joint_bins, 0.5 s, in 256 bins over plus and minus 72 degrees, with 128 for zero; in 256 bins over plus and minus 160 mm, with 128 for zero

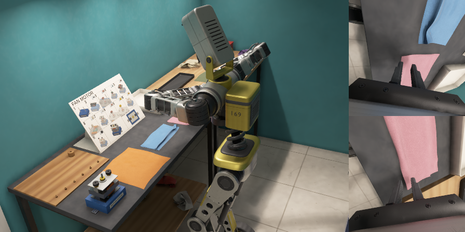R joints 60 105 -90 136 -124 48 -44, 299 -385 39, 38 -1 -93, 93 -2 38, 22. L joints 81 -17 -104 95 56 -79 25, 305 -187 38, 37 -18 -91, 93 -2 38, 22. Torso joints 427. Base. Camera -476 1312 970, 44 -76 -47, -88 -47 -7

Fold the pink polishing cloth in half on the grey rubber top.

132 110 143 112 157 158 114 48 126 134 139 114 149 132 104 50 128 128 128 128
